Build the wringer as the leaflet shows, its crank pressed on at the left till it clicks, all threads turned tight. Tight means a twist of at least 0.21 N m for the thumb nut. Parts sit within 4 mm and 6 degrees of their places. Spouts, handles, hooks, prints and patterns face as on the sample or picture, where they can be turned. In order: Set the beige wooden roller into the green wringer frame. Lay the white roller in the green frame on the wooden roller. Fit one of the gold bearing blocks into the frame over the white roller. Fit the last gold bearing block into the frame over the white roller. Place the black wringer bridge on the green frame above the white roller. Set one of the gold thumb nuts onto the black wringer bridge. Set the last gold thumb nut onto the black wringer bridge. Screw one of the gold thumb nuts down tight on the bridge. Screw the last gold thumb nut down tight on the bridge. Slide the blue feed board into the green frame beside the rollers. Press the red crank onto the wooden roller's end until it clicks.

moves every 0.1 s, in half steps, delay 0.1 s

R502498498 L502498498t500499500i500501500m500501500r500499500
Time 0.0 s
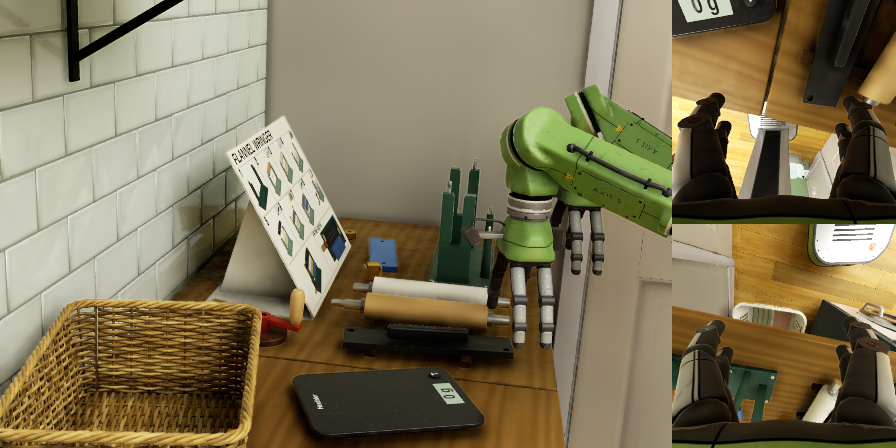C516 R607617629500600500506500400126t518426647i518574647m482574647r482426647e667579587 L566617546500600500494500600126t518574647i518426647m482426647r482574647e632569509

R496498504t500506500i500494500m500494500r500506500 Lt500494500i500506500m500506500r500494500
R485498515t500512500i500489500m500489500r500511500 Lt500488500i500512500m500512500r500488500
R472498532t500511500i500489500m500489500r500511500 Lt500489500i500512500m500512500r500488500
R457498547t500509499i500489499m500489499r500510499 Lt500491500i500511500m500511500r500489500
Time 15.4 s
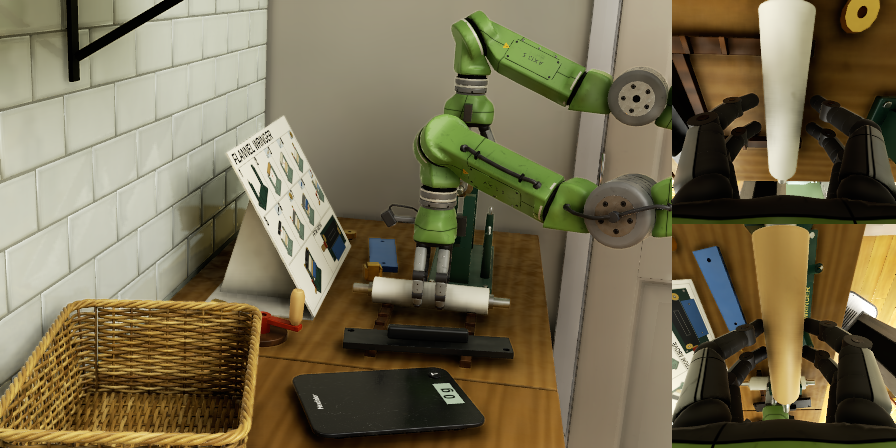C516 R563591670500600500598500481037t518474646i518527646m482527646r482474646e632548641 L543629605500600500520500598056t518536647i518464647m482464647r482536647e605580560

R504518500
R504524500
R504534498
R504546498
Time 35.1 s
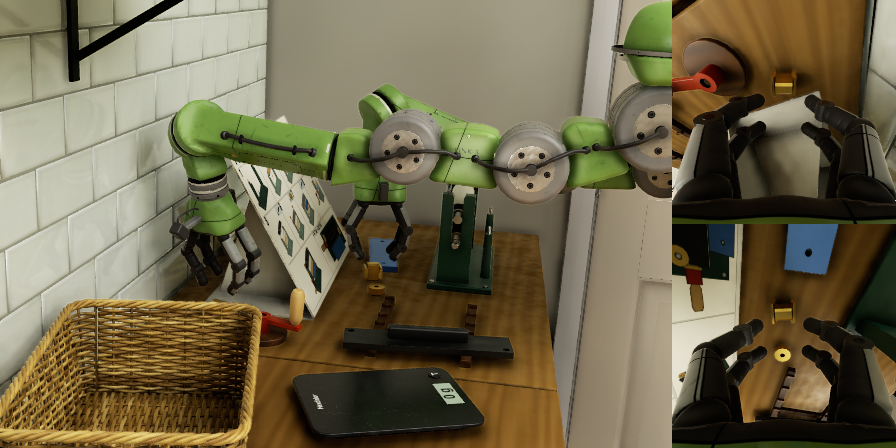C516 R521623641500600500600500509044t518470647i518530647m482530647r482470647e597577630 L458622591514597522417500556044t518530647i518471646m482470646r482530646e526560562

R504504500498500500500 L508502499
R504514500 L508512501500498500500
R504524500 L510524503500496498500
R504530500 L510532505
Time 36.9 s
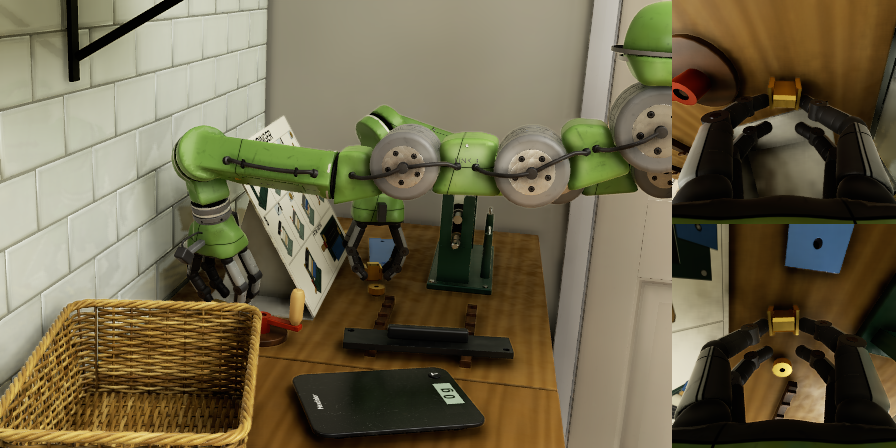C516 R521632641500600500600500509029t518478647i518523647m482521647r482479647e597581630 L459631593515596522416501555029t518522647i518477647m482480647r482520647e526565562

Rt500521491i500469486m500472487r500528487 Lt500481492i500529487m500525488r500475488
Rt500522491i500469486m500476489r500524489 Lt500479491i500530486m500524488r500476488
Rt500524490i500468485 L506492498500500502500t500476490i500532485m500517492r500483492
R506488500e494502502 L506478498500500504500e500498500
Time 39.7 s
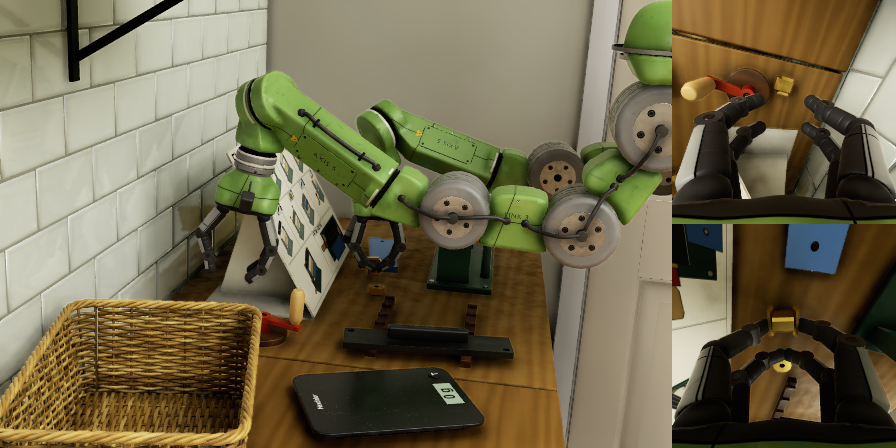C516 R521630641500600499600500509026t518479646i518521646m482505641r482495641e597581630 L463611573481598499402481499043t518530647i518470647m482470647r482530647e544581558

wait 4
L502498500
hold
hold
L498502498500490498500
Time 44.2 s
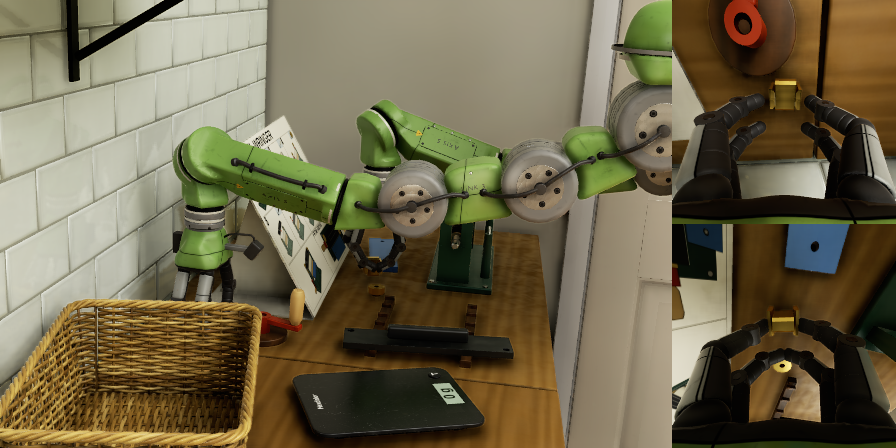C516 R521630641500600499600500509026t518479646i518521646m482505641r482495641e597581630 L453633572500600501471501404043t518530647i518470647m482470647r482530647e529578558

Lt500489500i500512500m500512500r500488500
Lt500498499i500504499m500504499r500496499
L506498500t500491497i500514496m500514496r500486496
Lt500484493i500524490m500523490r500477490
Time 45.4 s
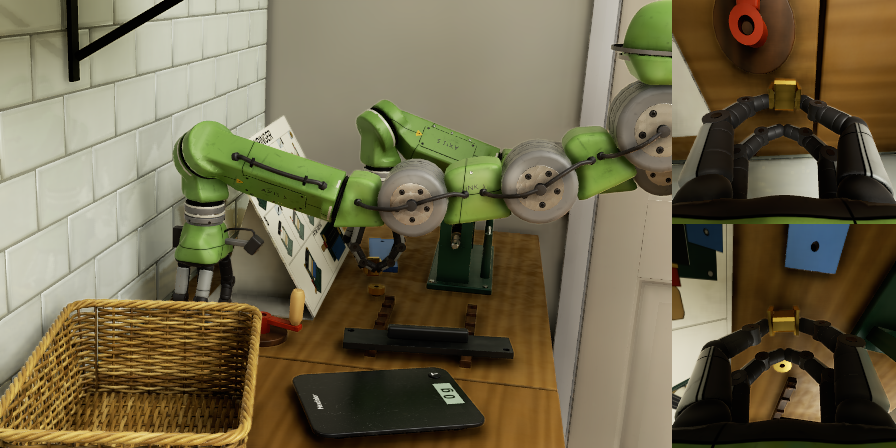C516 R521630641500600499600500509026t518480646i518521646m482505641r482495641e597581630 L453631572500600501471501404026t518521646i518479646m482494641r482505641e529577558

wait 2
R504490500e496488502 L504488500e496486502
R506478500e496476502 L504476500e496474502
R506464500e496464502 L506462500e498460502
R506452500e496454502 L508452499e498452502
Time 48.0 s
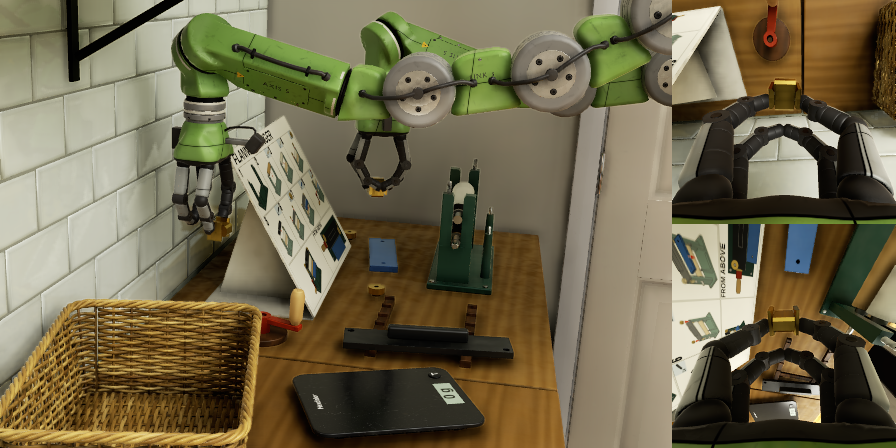C516 R521592641500600499600500509026t518480646i518521646m482505641r482495641e597544630 L452593572500600501471501404026t518521646i518479646m482494641r482505641e529539558

R523488520500514500500 L530474502500500506500
R537480540500528500500 L549460511501498514500
R546470557500542500500 L570446521503498520500
R555456576500562500500 L589440538506498526500
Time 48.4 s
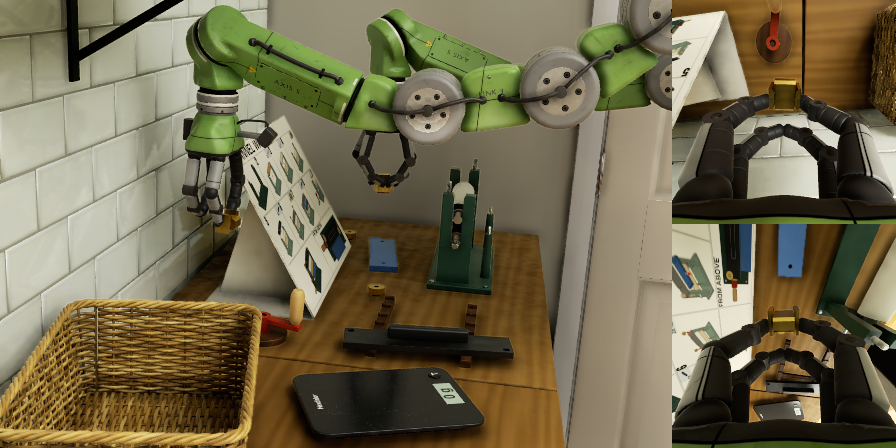C516 R524591645500600499600500499026t518480646i518521646m482505641r482495641e599546632 L457589573495600502471500404026t518521646i518479646m482494641r482505641e534547558

R562448588500582500500 L602438553506498532500
R566444592502594500500e512494527 L607442567507498538500e604560519
R570448591502598498500 L605450575509498541500
R574458589500600498500 L602458579511496543500
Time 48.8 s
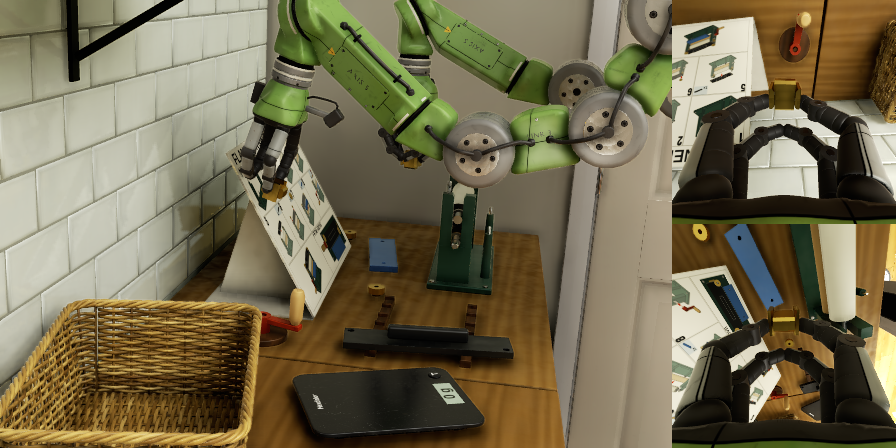C516 R536581662500600500585500447026t518480646i518521646m482505641r482495641e606546640 L475577583471595507473498404026t518521646i518479646m482494641r482505641e554561560

R580472585500600498500 L602468581511496545500
R580490587500596500500e562448528 L602472585509496547500e557542512
R580506591500590500500e558460530 L602478587511498549500e605564507
R564514586500576500500e536488534 L604484589511498551500e613554488
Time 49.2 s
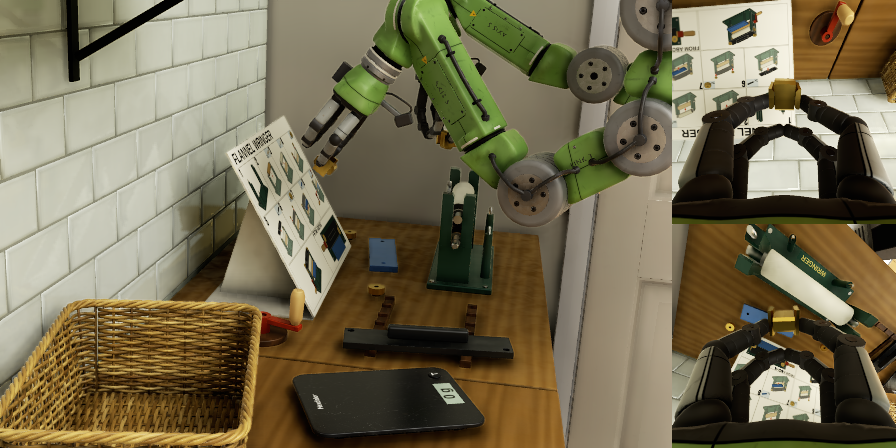C516 R552575680500600500530500405026t518480646i518521646m482505641r482495641e617538647 L495569600442580512476497403026t518521646i518479646m482494641r482505641e575576564

R547514577500558498500 L606490587513498551500
R528508556502538498500 L606494585513498549500
R514504535502522500500 L606504579511500547500
R505500518502510500500 L607510575511500545500
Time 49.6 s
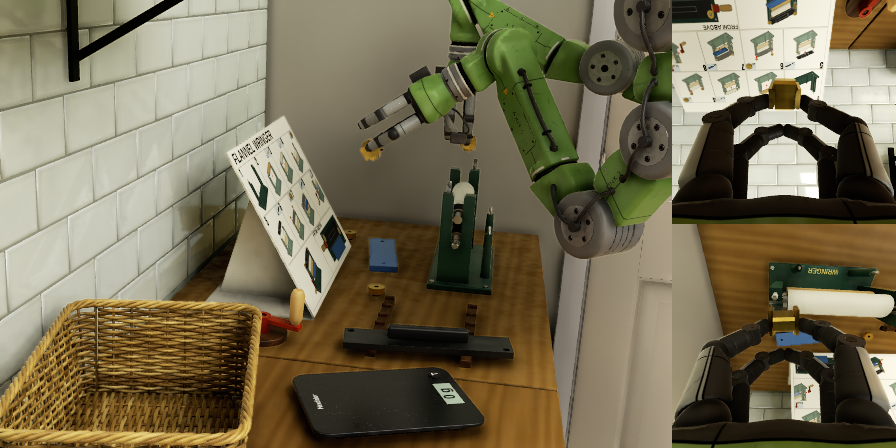C516 R563578696500600499486499401026t518480646i518521646m482505641r482495641e623537653 L517566618416552516479497402026t518521646i518479646m482494641r482505641e597586560

R502498506502504500500 L611516571513500545500
R502496500 L614526562511500543500
L614532554509500540500
L603534543508500532500
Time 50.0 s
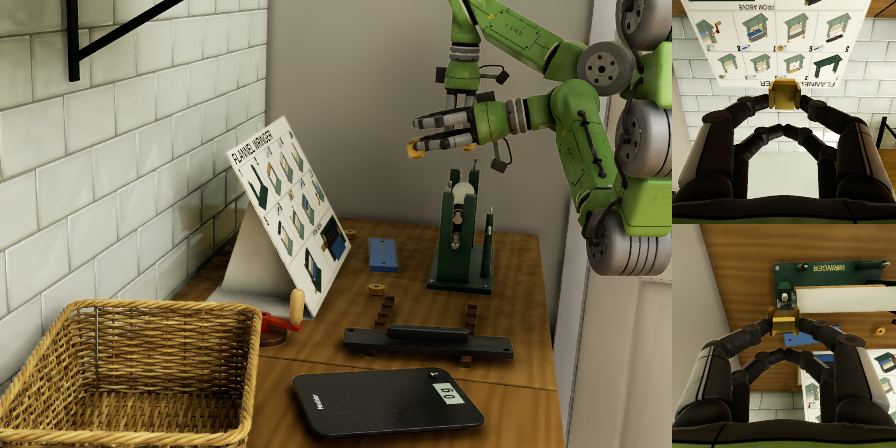C516 R563579699500600500481500402026t518480646i518521646m482505641r482495641e623538655 L539568633404521519481498402026t519521646i518479646m482494641r482505641e605590553

L586534532508500524500
L561528518505500516500
L537520508503498508500
L518512503500498504500
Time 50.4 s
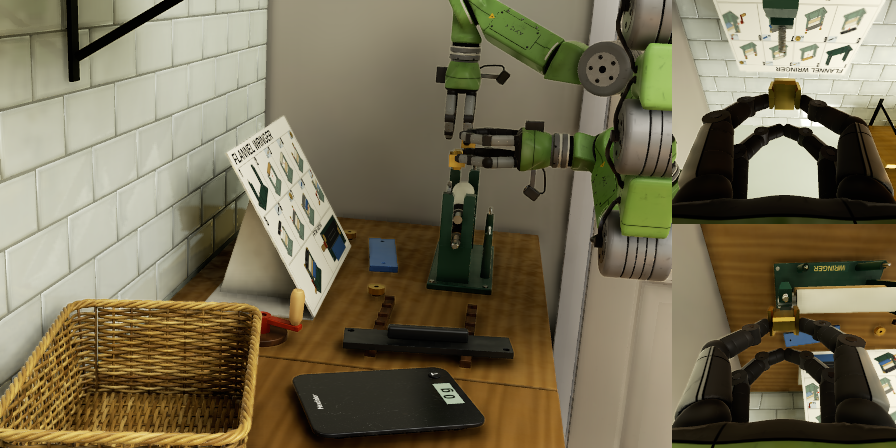C516 R563579699500600500481500402026t518480646i518521646m482505641r482495641e623538655 L558574641402502520480500402026t519521646i518479646m482494641r482505641e607591554

L508506499
hold
hold
hold
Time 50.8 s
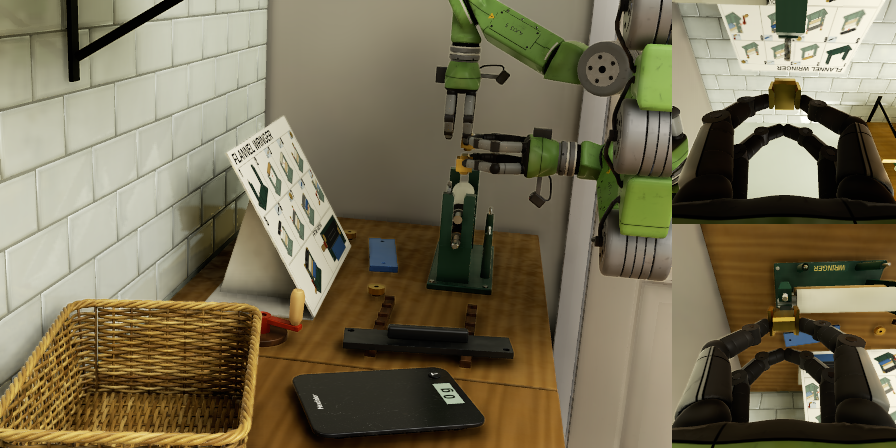C516 R563579699500600500481500402026t518480646i518521646m482505641r482495641e623538655 L560576641402500519481500402026t519521646i518479646m482494641r482505641e608591555

hold
hold
R500498496 L500500496
L498500494
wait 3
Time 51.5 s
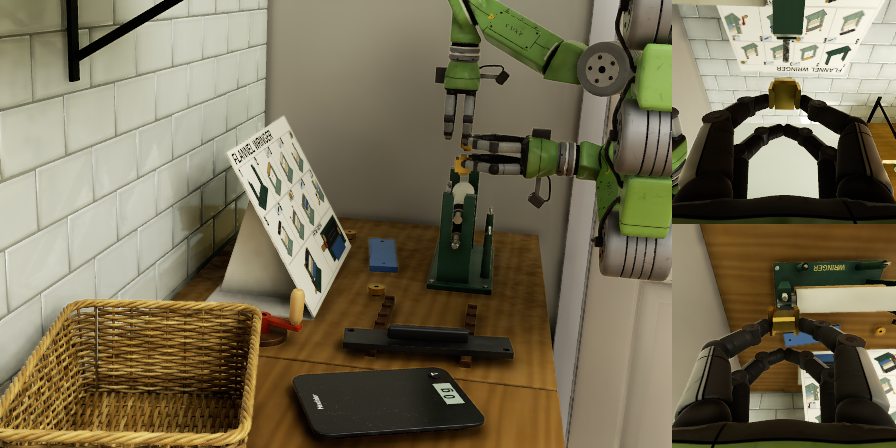C516 R563579699500600500481500402026t518480646i518521646m482505641r482495641e622538654 L560576641402500519481500402026t519521646i518479646m482494641r482505641e608591555

R500510496498500498500 L500512498500500502500
R498524496496500496500 L500526498
R498538496496500496500 L498538498500500504500
R500542496 L498542498
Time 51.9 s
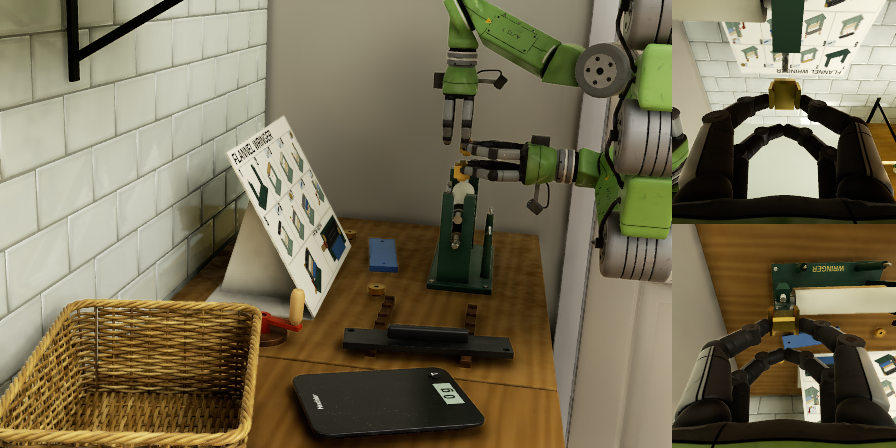C516 R563582699502600498481498402026t518480646i518521646m482505641r482495641e622539655 L560580641402499519481500402026t519521646i518479646m482494641r482505641e607591554

R502534496500500498500 L500536498
R504522496 L502522498
R504516498 L502516498
R502518496 L502516496
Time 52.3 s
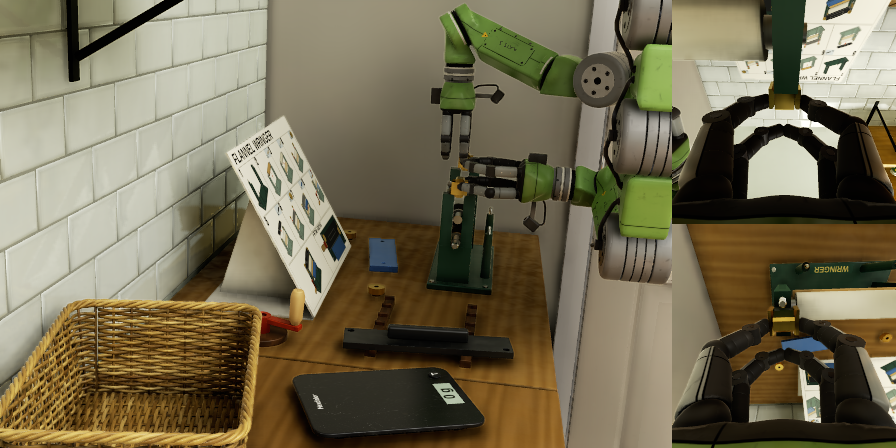C516 R563589699503600498481498402026t518480646i518521646m482505641r482495641e621543655 L559587641402498519481499402026t519521646i518479646m482494641r482505641e607592553

R500522498 L502524498
R500528496 L502530498
R502526496 L500526498
R502518496 L500518496
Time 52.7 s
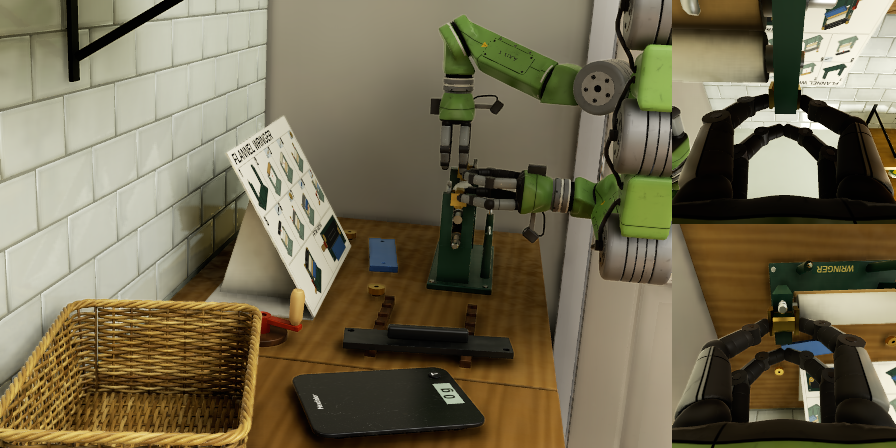C516 R563594699503600498481498402026t518480646i518521646m482505641r482495641e622546655 L560591641402498519481500402026t519521646i518479646m482494641r482505641e607592553

L502508496
hold
hold
hold
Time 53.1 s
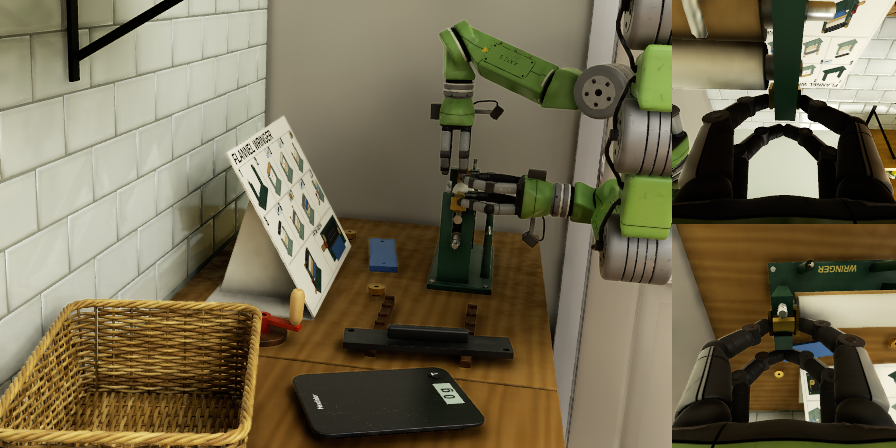C516 R563597699503600498481498402026t518479646i518521646m482505641r482495641e622548655 L560593641402497519481500402026t518521646i518479646m482494641r482505641e607592553

hold
hold
hold
hold
hold
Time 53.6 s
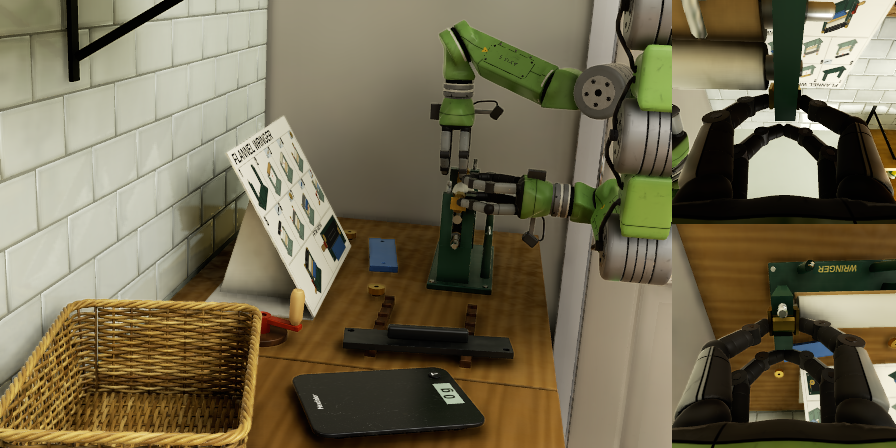C516 R563597699503600498481498402026t518479646i518521646m482505641r482495641e622548655 L560593641402498519481500402026t518521646i518479646m482494641r482505641e607592553

R500502498t500514495i500479493m500491496r500509496 L500506496t500486495i500520493m500509496r500491496
R500504498t500502499i500496499m500498499r500502499 L500508496t500498499i500504499m500502499r500498499
Rt500499500i500501500m500501500r500499500 Lt500501500i500499500m500499500r500501500
Rt500499500i500501500m500501500r500499500 Lt500501500i500499500m500499500r500501500
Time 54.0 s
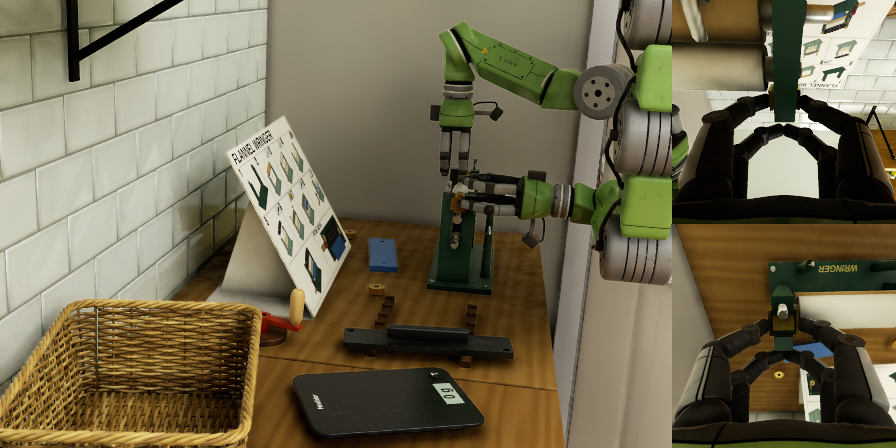C516 R563597699503600498481498402028t518478646i518522647m482506641r482494641e622548655 L560594641402498519481500402028t518522646i518479646m482493642r482506642e607592553

Rt500499500i500502500m500502500r500498500 Lt500501500i500499500m500498500r500502500
R502498498t500498500i500503500m500502500r500498500 L502498496t500502500i500498500m500498500r500502500
R502488496t500493500i500508500m500513502r500487502 L512488495t500507500i500493500m500488502r500512502
R502476496t500493500i500509500m500516504r500484504 L520478495i500492500m500484503r500517503
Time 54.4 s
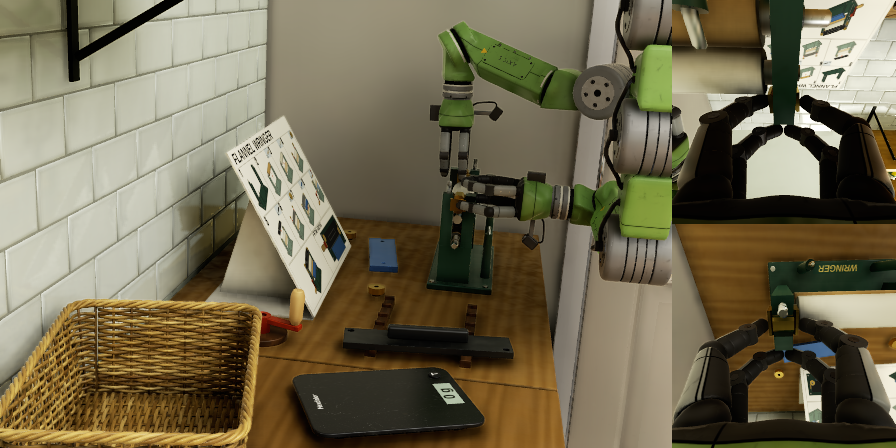C516 R563597699503600497481498402033t518476646i518524647m482509641r482491641e622548655 L560594641402498519481499402033t518525646i518476646m482491642r482508642e607592553

R502458498t500496500i500504500m500516504r500484504 L524466494t500504501i500495500m500484504r500516504
R502448498t500500501m500511503r500489503 L520460495500500496500t500500501i500499500m500489503r500511503
R502442498t500501500 L498450496495500488500m500494502r500507502
R502446498i500499500r500496501 L470440500491500479500t500499500m500496501
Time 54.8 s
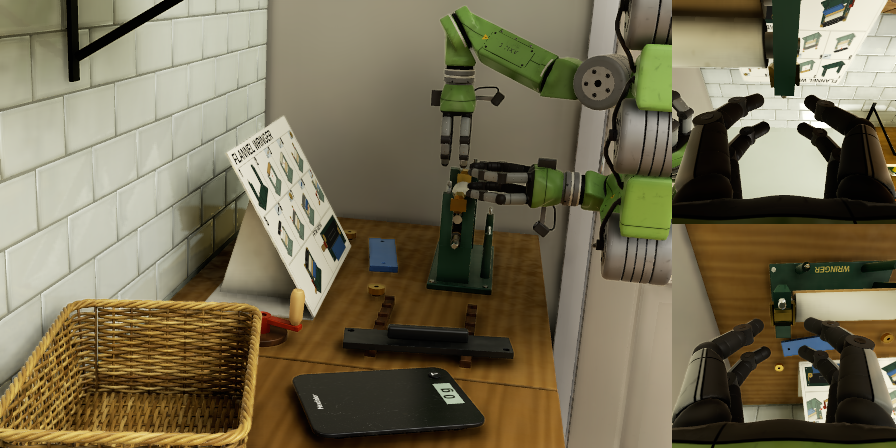C516 R563589699503600498481498402044t518470647i518530647m482526646r482474646e621544655 L564587640402500519481499402044t518530647i518470646m482474646r482526646e608592553

R502458498i500499500m500502501 L442438500488502469500
R500472498 L423442495483502459500
R500486498m500501500 L417450486481502455500
L416462476481504453500
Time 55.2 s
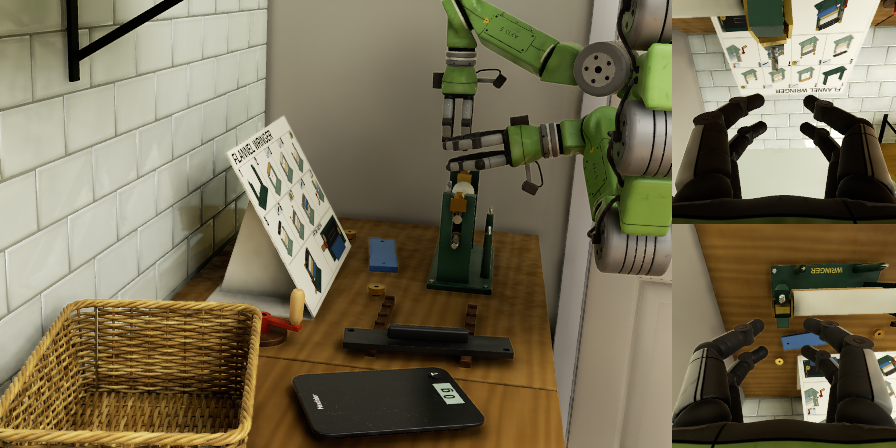C516 R563581699503600498481498402042t518471647i518529647m482529647r482471646e621538655 L551576640405527519479494402042t518529647i518470646m482471647r482528647e607590556

L421480465481506453500
L429494457481508453500
R502498496 L442510450481508451500
L454526445481508451500
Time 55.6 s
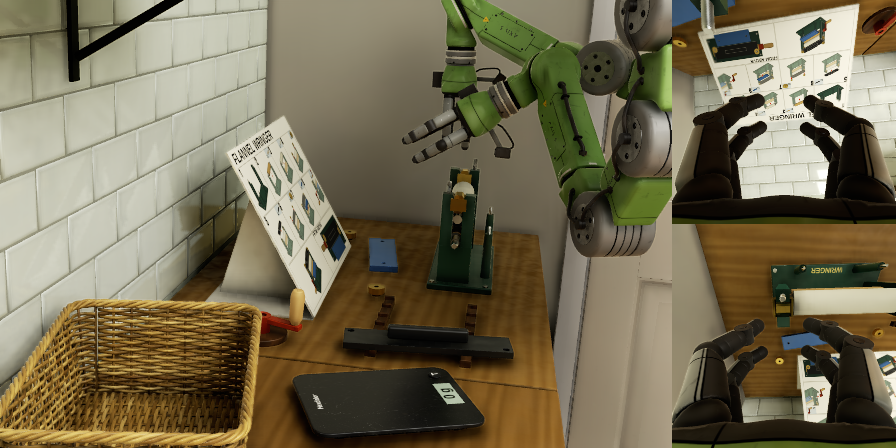C516 R563581699503600498481498402042t518471646i518529647m482529646r482471646e621538656 L535574633421559517471488405042t518529647i518470646m482471647r482528647e601586564

L468540442483510453500
L478550443483510453500
L491558449483510451500
L499564452483510451500
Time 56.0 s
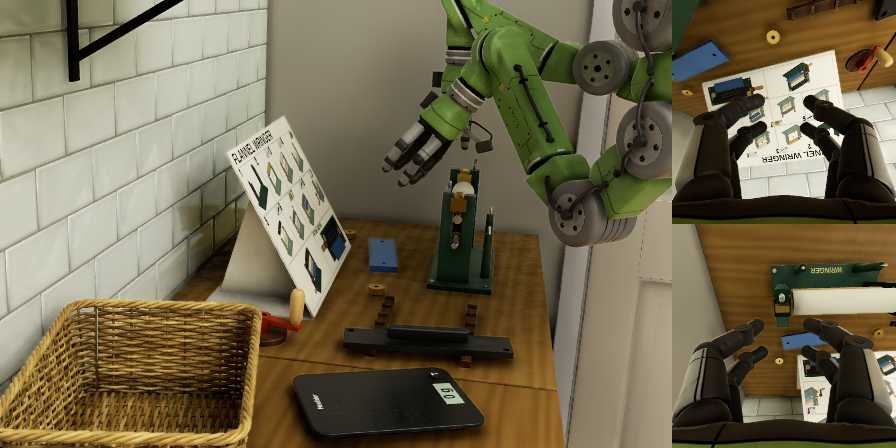C516 R562581699503600498481498402042t518471646i518529647m482529646r482471646e621538655 L529584621447584512460488409042t518529647i518470646m482471647r482528647e594582565

L505572456485512453500
L511578459487512453500
L520588463487512453500
L524592468489510455500
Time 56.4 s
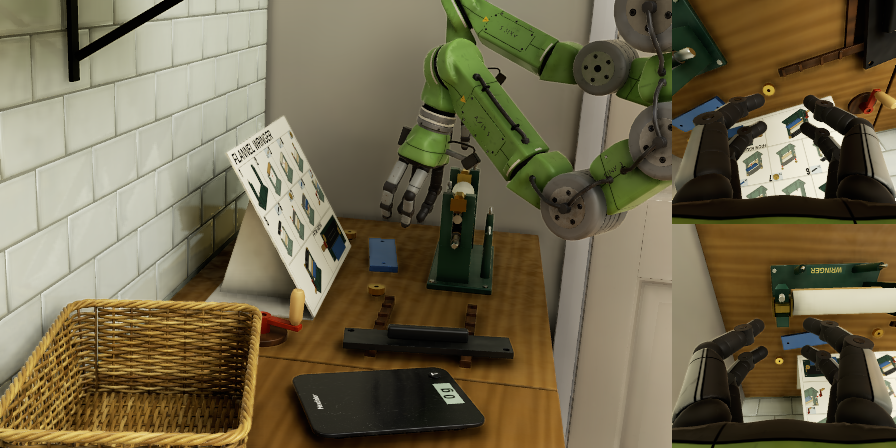C516 R562581699503600498481498402042t518471646i518529647m482529646r482471646e621538655 L531600613480598505449494414042t518529647i518470646m482471647r482528647e590578562

L526588476492508468500
L525574484495504486500
L519552491498502496500
L514532495
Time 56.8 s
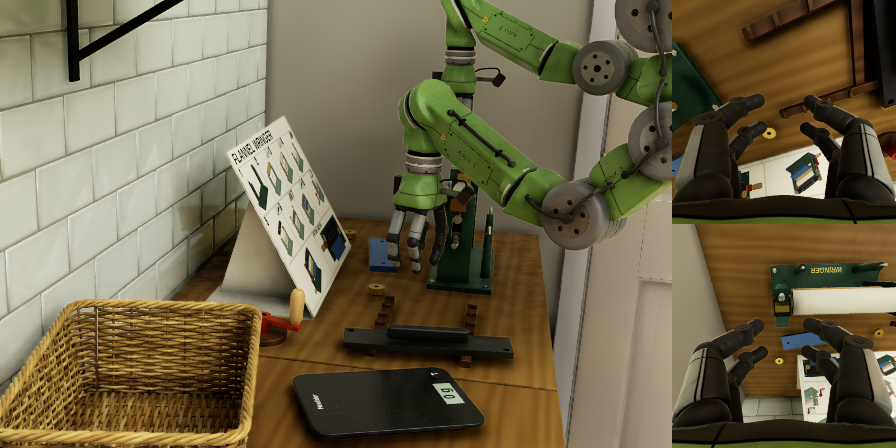C516 R562581699503600498481498402042t518471646i518529647m482529646r482471646e621538655 L536618608500600500445500417042t518529647i518470646m482471647r482528647e590581559

L508516495
hold
hold
L502498500
B500500501
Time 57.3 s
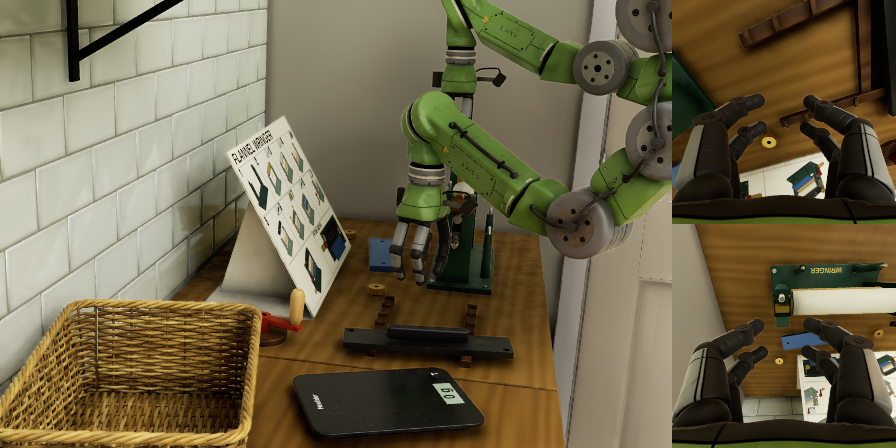C516 R562581699503600498481498402042t518471646i518529647m482529646r482471646e621538655 L537621607500600500445500417042t518529647i518470646m482471647r482528647e591584558

B501496508
B503489520
B506481536
B508475549
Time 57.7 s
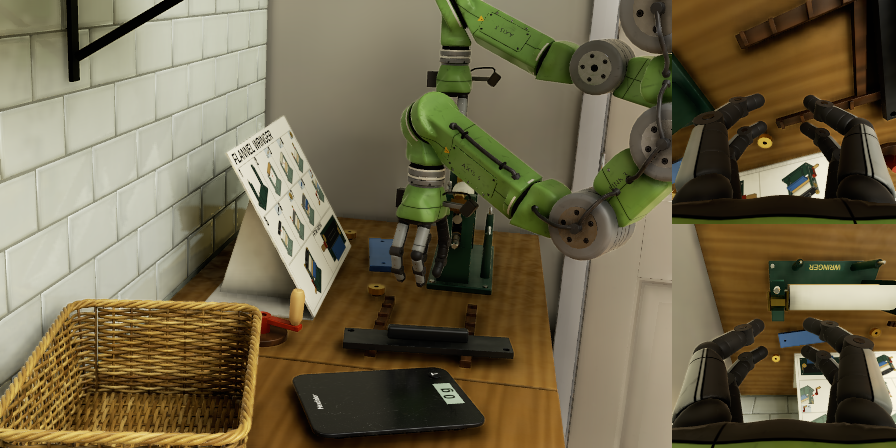C516 R558580697503600498485499401042t518471646i518529647m482529646r482471646e620538656 L537621605500600500448500415042t518529647i518470646m482471647r482528647e592584558

B510469560
B512465568
B513463574
B514462575
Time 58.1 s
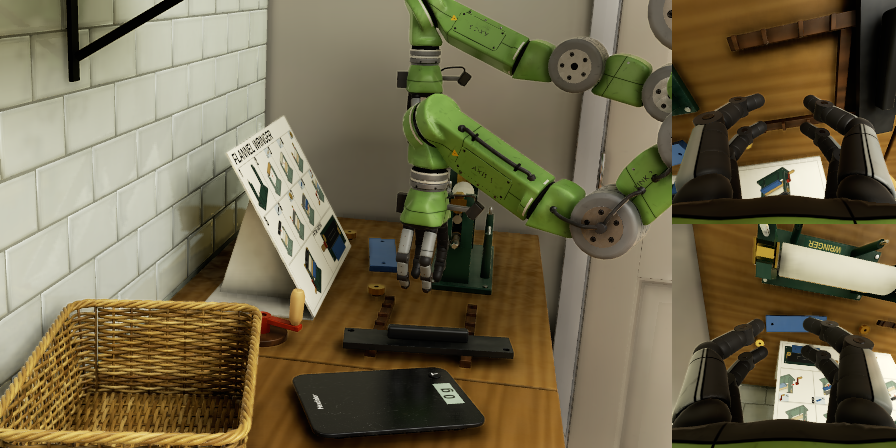C516 R542581692503600498503498400042t518471646i518529647m482529646r482471646e610538662 L538621598500600500464500407042t518529647i518470646m482471647r482528647e599584560

B513463573
B512466568
B510471559
B508476548
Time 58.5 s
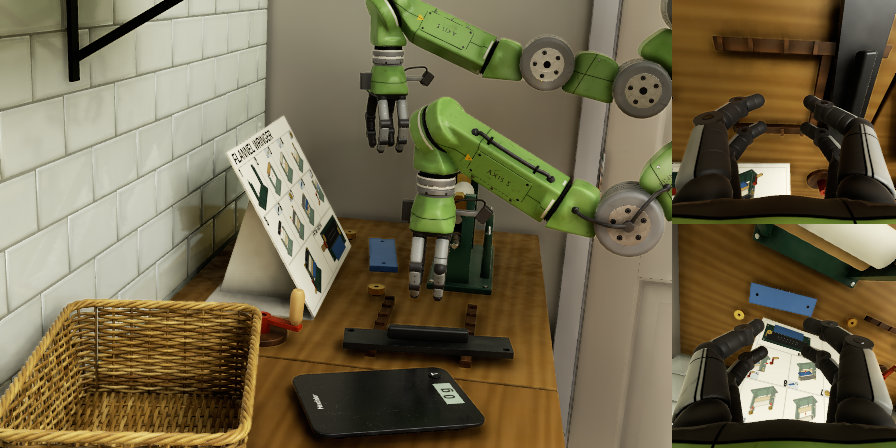C516 R524581682504600499524498403042t518471646i518529647m482529646r482471646e597538666 L539621588500600500484500401042t518529647i518470646m482471647r482528647e608584565

B506482535
B503490520
hold
hold
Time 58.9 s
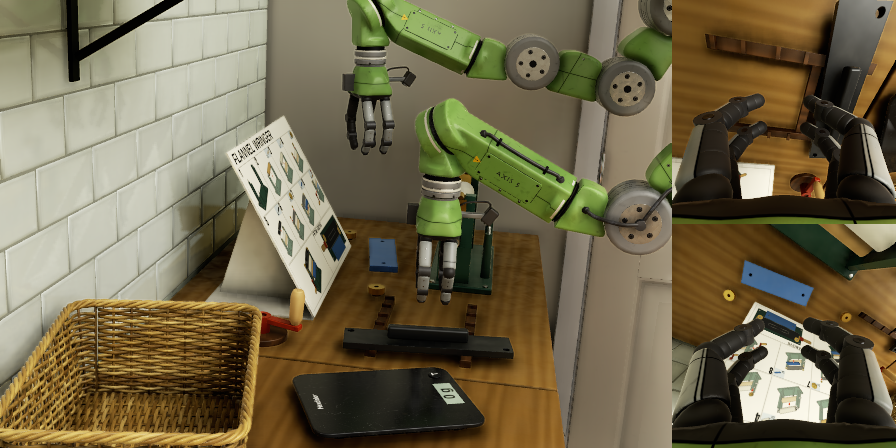C516 R517581676504600499532498405042t518471646i518529647m482529646r482471646e590538667 L541621585500600500493500400042t518529647i518470646m482471647r482528647e612584567

hold
hold
hold
hold
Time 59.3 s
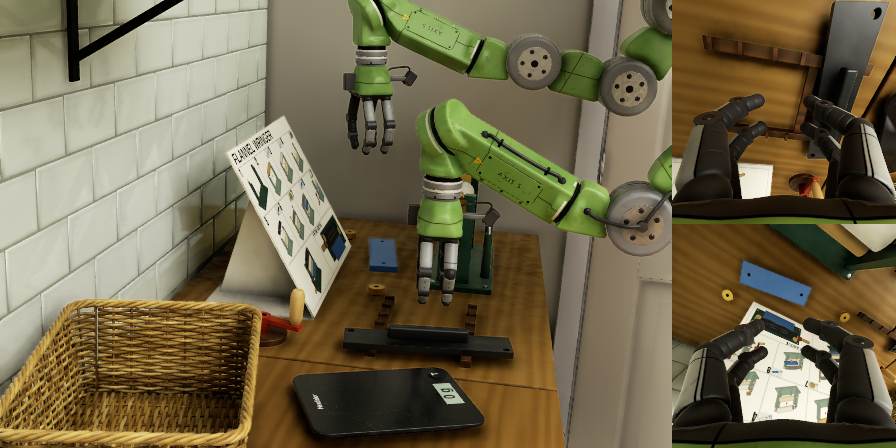C516 R518581675504600500532498405042t518471646i518529647m482529646r482471646e590538667 L541621584500600500493500400042t518529647i518470646m482471647r482528647e612584567

hold
hold
hold
hold
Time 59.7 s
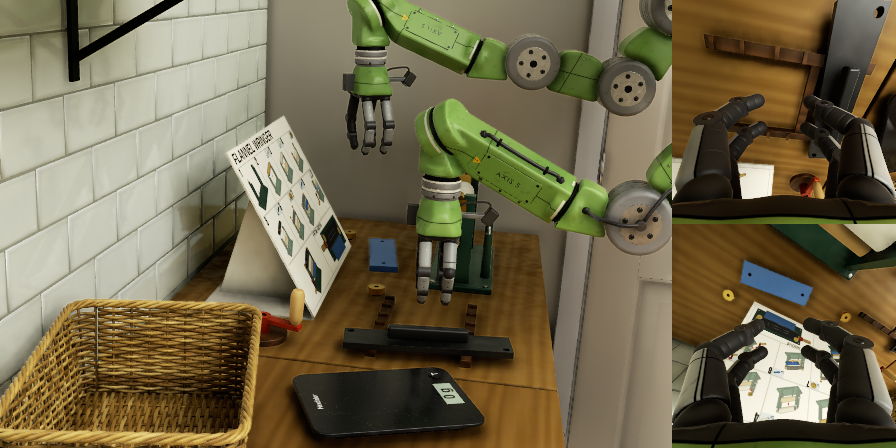C516 R517581676504600499532498405042t518471646i518529647m482529646r482471646e590538667 L541621584500600500493500400042t518529647i518470646m482471647r482528647e612584567

L499498486t500495500i500505500m500505500r500495500
L496496472
L495492452500498498500t500495500m500505500r500495500
L496488436t500496500i500504500m500504500r500496500
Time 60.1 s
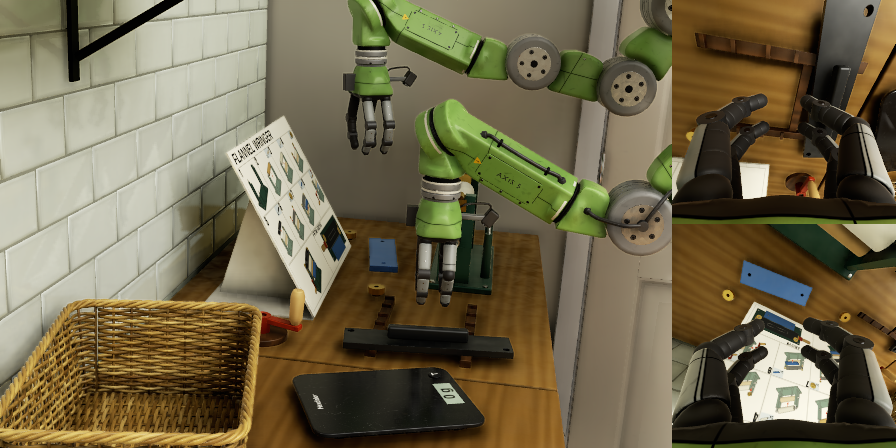C516 R517581676504600499532498405042t518471646i518529647m482529646r482471646e590538667 L540620580500600500493500400034t518525647i518474646m482475647r482525647e612584567

L497492428t500497499i500504499m500505499r500495499
L495500432500498500500t500489497i500515496m500515495r500485495
L495504450t500498500i500501500m500502500r500498500
L496506472498500502500t500502501i500498501m500497501r500503501
